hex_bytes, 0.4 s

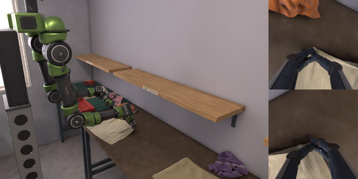R -2 765 1379, 34 88 32, 39 17 -90, 0, tips 0 -1 145, 12 2 146, -12 5 147. L -153 763 1606, 43 88 20, 68 -17 -71, 0, tips 0 3 143, 12 -5 147, -12 -1 144. Base. Camera 1607, 0 33 94, 100 0 0

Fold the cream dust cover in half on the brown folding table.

88A7FD86C8227477F6FF880080080080080080080080080088A80787D7D4738804FFF800800800800800800800800800800800800
